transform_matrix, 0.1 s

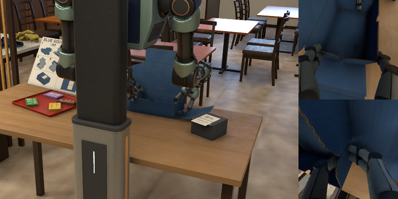R 449 -123 28, -20 40 -90, -8 -92 -39, 0, tips 0 -9 145, 12 8 146, -12 6 145. L 452 113 71, 14 -69 -71, -99 -16 -4, 120, tips 0 71 145, 12 -68 147, -12 -66 147. Base. Camera -1281 -653 715, 88 35 -33, 38 -92 3
right matrix: 0.976 -0.078 -0.201 0.449 0.009 -0.917 0.398 -0.123 -0.216 -0.390 -0.895 0.028; gripper: 0.000; thumb: 0.000 -0.009 0.145; index: 0.012 0.008 0.146; middle: -0.012 0.006 0.145
left matrix: 0.091 -0.986 0.142 0.452 -0.708 -0.164 -0.687 0.113 0.701 -0.038 -0.713 0.071; gripper: 0.120; thumb: 0.000 0.071 0.145; index: 0.012 -0.068 0.147; middle: -0.012 -0.066 0.147
base: 0.000 0.000 0.000

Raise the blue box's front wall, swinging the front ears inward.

right matrix: 0.977 -0.079 -0.196 0.450 0.008 -0.915 0.403 -0.122 -0.211 -0.396 -0.894 0.024; thumb: 0.000 -0.010 0.145; index: 0.012 0.009 0.146; middle: -0.012 0.007 0.145
left matrix: 0.117 -0.986 0.116 0.451 -0.697 -0.165 -0.698 0.110 0.707 0.001 -0.707 0.062; gripper: 0.105; thumb: 0.000 0.067 0.147; index: 0.012 -0.085 0.139; middle: -0.012 -0.046 0.151
